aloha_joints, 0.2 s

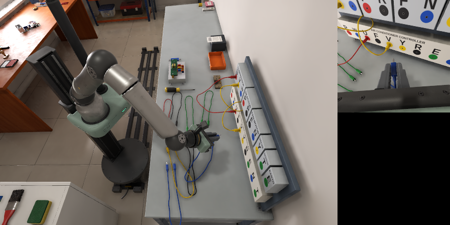R joints -2 41 -7 92 83 50 60, 702 132 995, 44 69 -57, 85 -53 0, 11. Torso joints 532. Base. Camera 809 -284 1710, -39 48 -79, 84 53 -10
[-0.041, 0.720, -0.115, 1.613, 1.443, 0.864, 1.045, 0.10, 0.532, 0.000, 0.000, 0.000]

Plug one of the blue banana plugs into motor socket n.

[-0.092, 0.653, -0.115, 1.663, 1.580, 0.652, 1.109, 0.00, 0.532, 0.000, 0.000, 0.000]
